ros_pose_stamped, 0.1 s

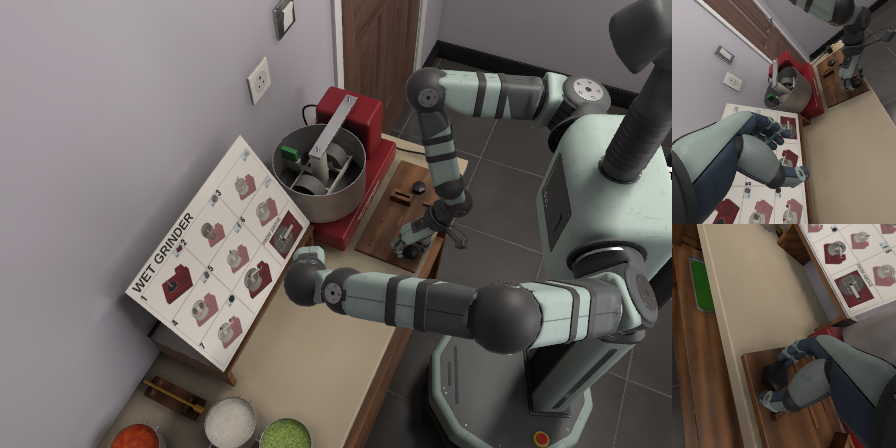R 367 -109 835, -1 0 -100, 98 20 -1, 46, tips 12 10 104, 20 68 105, 6 68 105, -8 34 55. L 564 151 1146, 1 0 -100, -17 98 -1, 45, tips 12 -11 104, 18 -68 106, 3 -68 105, -10 -69 102. Base. Camera 450 640 2085, 8 -55 -83, -100 -9 -4
right_pose: {position: {x: 0.3674, y: -0.1091, z: 0.8345}, orientation: {x: -0.631, y: -0.776, z: 0.002, w: 0.003}}
right_gripper: {position: 0.0457}
right_thumb: {thumb_x: 0.0122, thumb_y: 0.0100, thumb_z: 0.1043}
right_index: {index_x: 0.0199, index_y: 0.0683, index_z: 0.1055}
right_middle: {middle_x: 0.0055, middle_y: 0.0683, middle_z: 0.1054}
right_ring: {ring_x: -0.0081, ring_y: 0.0340, ring_z: 0.0552}
left_pose: {position: {x: 0.5637, y: 0.1513, z: 1.1456}, orientation: {x: -0.087, y: 0.996, z: -0.002, w: 0.005}}
left_gripper: {position: 0.0449}
left_thumb: {thumb_x: 0.0124, thumb_y: -0.0107, thumb_z: 0.1041}
left_index: {index_x: 0.0180, index_y: -0.0682, index_z: 0.1055}
left_middle: {middle_x: 0.0031, middle_y: -0.0682, middle_z: 0.1053}
left_ring: {ring_x: -0.0102, ring_y: -0.0690, ring_z: 0.1023}
base: {forward: 0.0000, left: 0.0000, turn_left: 0.000}

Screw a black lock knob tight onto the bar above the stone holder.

right_pose: {position: {x: 0.3674, y: -0.1091, z: 0.8312}, orientation: {x: -0.631, y: -0.776, z: 0.002, w: 0.003}}
right_gripper: {position: 0.0462}
right_thumb: {thumb_x: 0.0122, thumb_y: 0.0101, thumb_z: 0.1043}
right_index: {index_x: 0.0199, index_y: 0.0684, index_z: 0.1055}
right_middle: {middle_x: 0.0055, middle_y: 0.0683, middle_z: 0.1053}
right_ring: {ring_x: -0.0082, ring_y: 0.0340, ring_z: 0.0553}
left_pose: {position: {x: 0.5637, y: 0.1514, z: 1.1456}, orientation: {x: -0.087, y: 0.996, z: -0.002, w: 0.005}}
left_thumb: {thumb_x: 0.0125, thumb_y: -0.0106, thumb_z: 0.1041}
left_index: {index_x: 0.0180, index_y: -0.0677, index_z: 0.1055}
left_middle: {middle_x: 0.0038, middle_y: -0.0683, middle_z: 0.1053}
left_ring: {ring_x: -0.0103, ring_y: -0.0688, ring_z: 0.1022}
base: {forward: 0.0000, left: -0.0002, turn_left: 0.000}
